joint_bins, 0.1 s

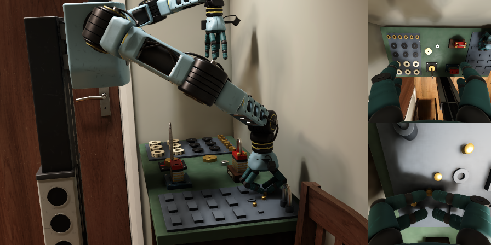R joints 60 31 -95 73 69 -63 -132, 485 -171 805, 0 0 -100, -100 0 0, 7, tips 19 -12 107, 19 11 106, -19 11 106, -19 -11 106. L joints 110 55 -94 108 -75 98 -36, 441 216 1193, 0 0 -100, 0 -100 0, 112, tips 19 66 131, 19 -66 131, -19 -66 131, -19 66 131. Torso joints 813. Base. Camera 99 -1387 1305, 13 97 -21, 99 -14 -5

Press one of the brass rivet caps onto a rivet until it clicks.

128 128 128 128 128 128 128 28 128 128 128 128 128 128 128 128 128 128 128 128 128 128 128 128 128 128 128 255 128 128 128 128 128 128 128 128 128 128 128 128 128 128 128 128
